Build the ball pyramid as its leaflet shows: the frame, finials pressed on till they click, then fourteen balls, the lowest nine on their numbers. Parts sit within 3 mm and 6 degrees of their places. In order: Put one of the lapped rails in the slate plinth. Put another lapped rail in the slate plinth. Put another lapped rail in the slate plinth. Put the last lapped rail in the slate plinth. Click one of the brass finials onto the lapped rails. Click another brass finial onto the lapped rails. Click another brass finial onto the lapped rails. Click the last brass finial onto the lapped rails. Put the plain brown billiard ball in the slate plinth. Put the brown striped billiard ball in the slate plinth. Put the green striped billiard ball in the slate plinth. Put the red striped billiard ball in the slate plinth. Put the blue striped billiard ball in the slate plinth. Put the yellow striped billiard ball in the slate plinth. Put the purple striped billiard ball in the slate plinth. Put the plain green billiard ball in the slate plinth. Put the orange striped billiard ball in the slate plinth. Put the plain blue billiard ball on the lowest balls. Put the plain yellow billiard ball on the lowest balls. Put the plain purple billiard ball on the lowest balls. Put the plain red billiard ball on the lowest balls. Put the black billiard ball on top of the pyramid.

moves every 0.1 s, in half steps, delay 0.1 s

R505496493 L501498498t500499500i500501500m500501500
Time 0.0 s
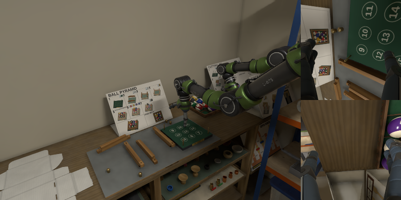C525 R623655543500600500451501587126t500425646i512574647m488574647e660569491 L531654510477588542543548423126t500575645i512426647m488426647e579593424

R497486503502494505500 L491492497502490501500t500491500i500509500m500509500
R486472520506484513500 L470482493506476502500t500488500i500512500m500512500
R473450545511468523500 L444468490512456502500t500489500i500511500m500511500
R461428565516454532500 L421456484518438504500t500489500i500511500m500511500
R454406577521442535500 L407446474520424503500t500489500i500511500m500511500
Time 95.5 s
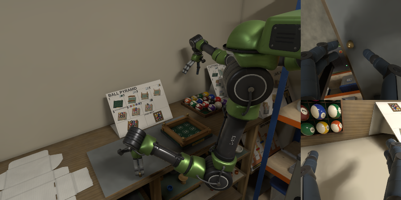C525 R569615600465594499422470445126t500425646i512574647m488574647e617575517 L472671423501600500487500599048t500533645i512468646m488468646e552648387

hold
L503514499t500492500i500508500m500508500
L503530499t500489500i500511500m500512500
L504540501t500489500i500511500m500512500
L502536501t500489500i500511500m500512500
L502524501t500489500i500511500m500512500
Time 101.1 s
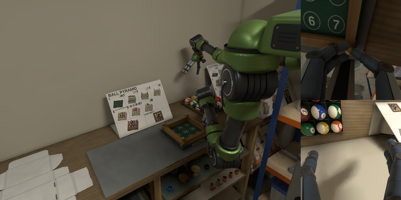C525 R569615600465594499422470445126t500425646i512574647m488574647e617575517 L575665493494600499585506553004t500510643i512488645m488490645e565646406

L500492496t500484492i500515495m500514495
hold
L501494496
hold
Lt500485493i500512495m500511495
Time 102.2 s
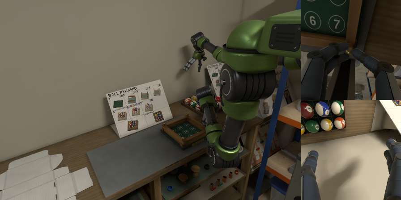C525 R573609604465594504419472449126t500425646i512574647m488574647e618573518 L575665493494600499585506553004t500510644i512488646m488490646e565646406

R586396549520532499500
R590394546519532501500
R590392540519534501500 Lt500489495m500509496
R593394537519534501500 Lt500490496i500510496
R593392530519534501500 Lm500508497
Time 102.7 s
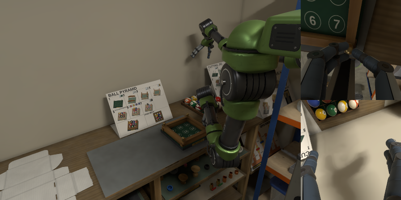C525 R592587617468591525409478466126t500425646i512574647m488574647e625566523 L575665493494600499585506553004t500510644i512488646m488490646e565646406

R597392527519534501500 Lt500491496
R597394521519534501500 Li500509496
R596396516519532501500 Lm500507497
R588404509519530501500 Lt500492496
R573420506515526499500
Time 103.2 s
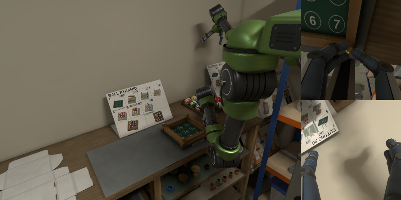C525 R613563624477586545403480488126t500425646i512574647m488574647e632558526 L575665493494600499585506553005t500510644i512488646m488490646e565646406

R553444500511518500500 Lt500492497
R530468498506510500500
R512486496
hold
hold
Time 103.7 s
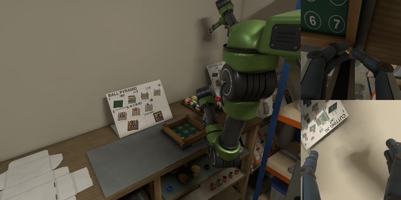C525 R624552626483582555402480499126t500425646i512574647m488574647e636554528 L575665493494600499585506553005t500510644i512487646m488490646e565646406

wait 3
R498498495
hold
R498496495
R498496495
hold
R500498496
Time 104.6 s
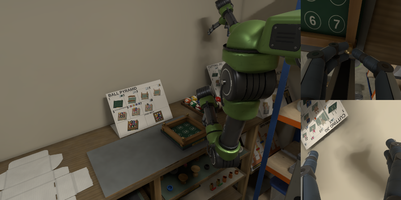C525 R624552626483582555402480499126t500425646i512574647m488574647e636554528 L575665493494600499585506553005t500510644i512487646m488490646e565646406

Lt500495498i500506498m500505498
Lt500498499i500502499m500502499
L499500497t500501500i500499500m500499500
Lt500502500i500498500m500498500
L499496497t500503500i500497500m500497500
L498474499t500504500i500496500m500496500
L492444504t500513501i500487500m500486500
L472416511505498504500t500519501i500483500m500481500
